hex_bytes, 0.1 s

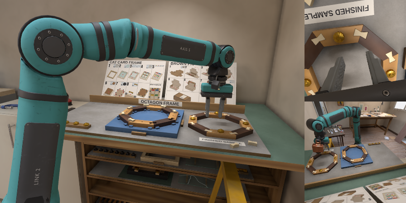R 248 246 721, -1 100 1, -99 -1 15, 39. Base. Camera 338, 0 26 96, 100 -1 0

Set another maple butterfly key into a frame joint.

8A27058157F9809870A59800800800
